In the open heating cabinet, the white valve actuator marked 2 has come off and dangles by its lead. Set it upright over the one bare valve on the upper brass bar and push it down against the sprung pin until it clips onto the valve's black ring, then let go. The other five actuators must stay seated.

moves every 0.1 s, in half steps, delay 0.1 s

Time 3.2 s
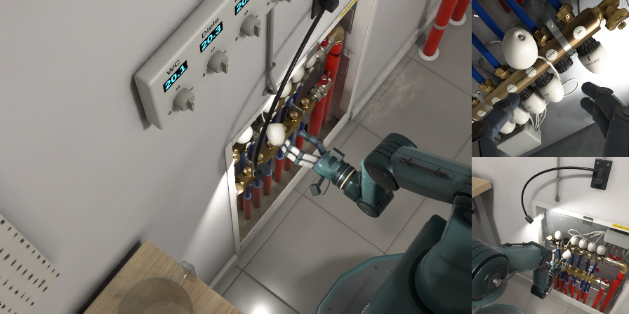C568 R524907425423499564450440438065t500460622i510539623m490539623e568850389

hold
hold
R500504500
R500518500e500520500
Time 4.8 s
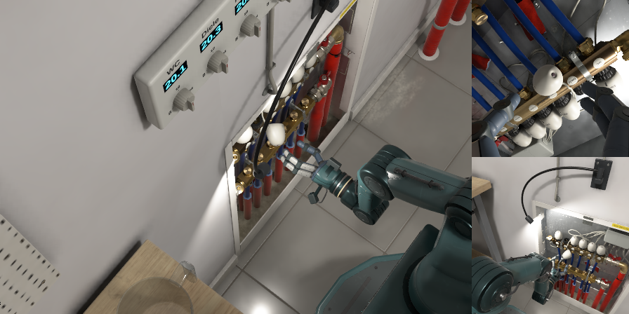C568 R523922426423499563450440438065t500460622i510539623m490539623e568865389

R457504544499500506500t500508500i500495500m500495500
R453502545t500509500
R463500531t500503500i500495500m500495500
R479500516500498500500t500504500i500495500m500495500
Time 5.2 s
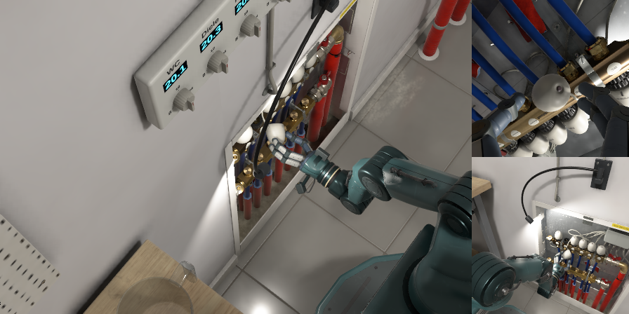C568 R516922433423497563452438438055t500466622i510536623m490536623e568867389

R491500506t500504500i500495500m500495500
Ri500495500m500495500
R500498500t500505500i500495500m500495500
Rt500505500i500495500m500495500
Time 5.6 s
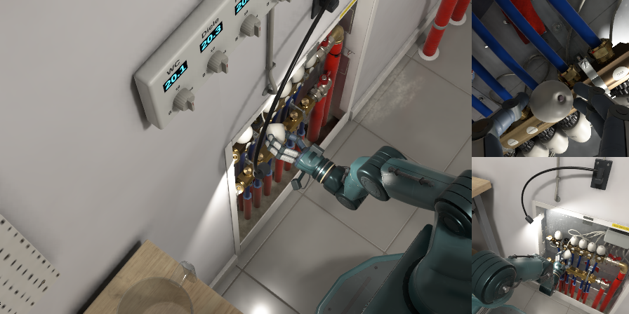C568 R514922435422497563452438438046t500470622i510530623m490530623e567868389

Rt500505500i500495500m500495500
Rt500501500i500495500m500499500
Rt500499500i500495500
Rt500502500i500499500m500499500
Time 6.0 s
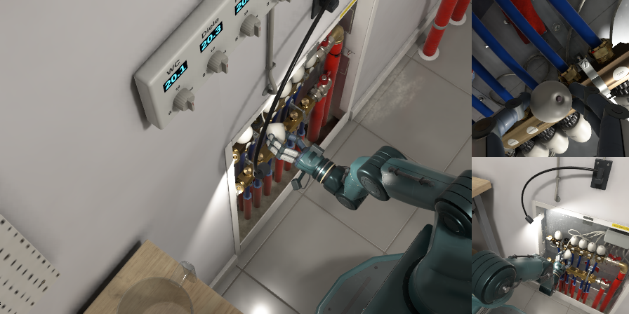C568 R514922435422497563452438438040t500472622i510526623m490528623e567868390

Rt500521493i500487496m500485496
Rt500538482i500474490m500471490
Rt500545470i500464482m500462482
Rt500543472i500465483m500462483
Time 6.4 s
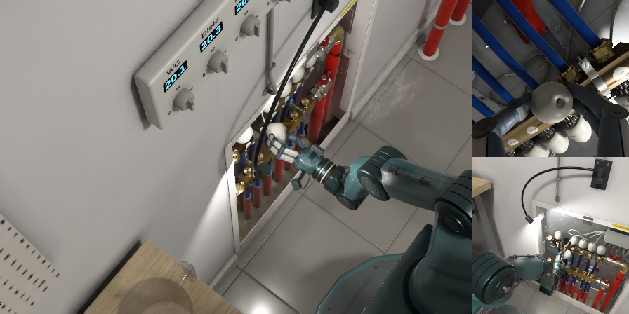C568 R514922435422497563452438438035t500476621i510523623m490527623e567868390

Rt500542472i500465483m500460482
hold
Rt500540475i500466484m500462483
Rt500536481i500471488m500466487
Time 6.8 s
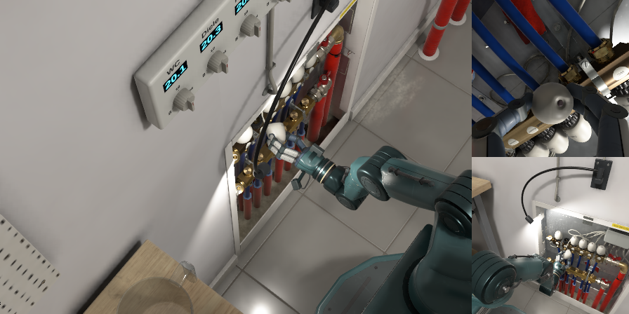C568 R514922435422497563452438438034t500477621i510523622m490527623e567868390

Rt500532484i500475490m500470489
hold
hold
R506474491478504502500e487446508
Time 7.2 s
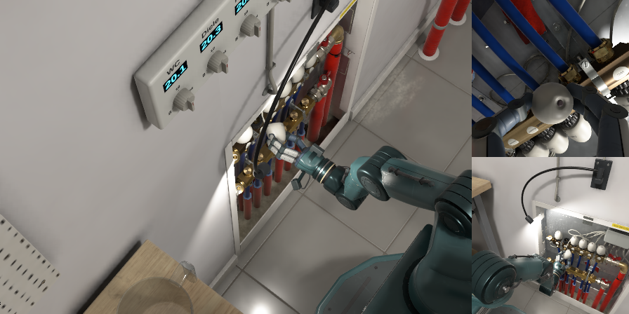C568 R514922435422497563452438438034t500476621i510523622m490528623e567868390

R513450481458506504500
R514438479450508503500t500534483i500473489m500468488
R513442481448508503500t500537479i500470487m500465486
R511446484446506504500t500541475i500466485m500462483
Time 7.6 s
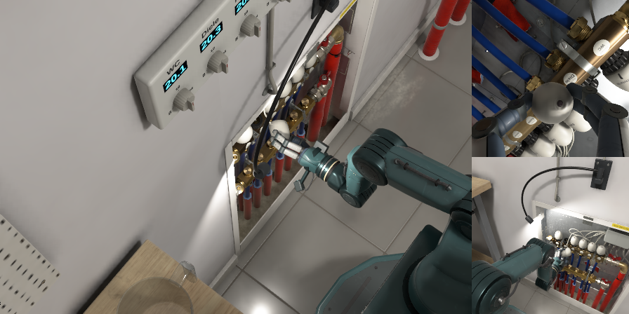C568 R516914432425515565451422461034t500476621i510523622m490527623e563851392

R508448486446506504500t500542473i500465483m500460482
R504450491448508503500
R503454493448508503500
R501458496446508504500
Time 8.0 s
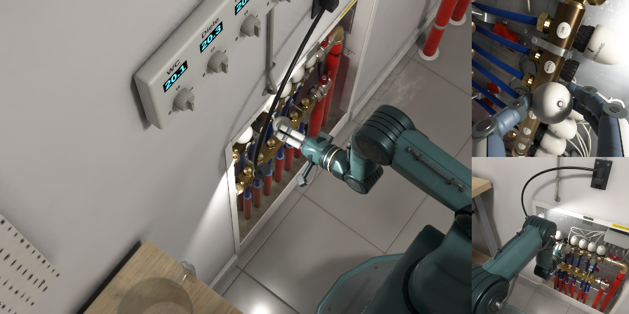C568 R517904429428537558451413496034t500477621i510522622m490527623e561828393

R498462498446506504500
R496466501446506504500
R498470500445506502500
R498474502447508501500
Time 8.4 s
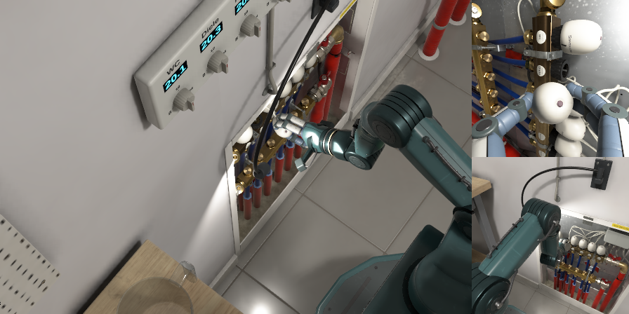C568 R517897428429556543454417532034t500477621i510522622m490527623e565810395

R499476504448508503500
R499480504446508504500
R501484506445506502500
R501488508447506501500
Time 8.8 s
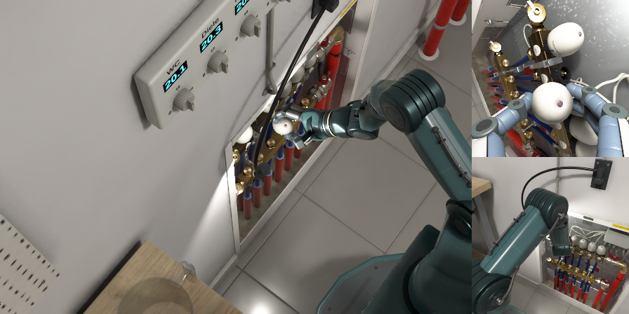C568 R517893428430567522458435564034t500477621i510522622m490527623e569801398

R503492506452508503500
R503496504470506501500
R502498500488502500500
hold
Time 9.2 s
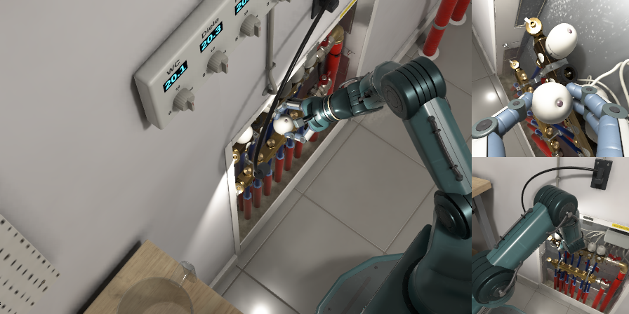C568 R517892429430571506461455581034t500477621i510522622m490527623e570800404

hold
R477496496500504490500
R455496496501506482500
R446496504501506484500
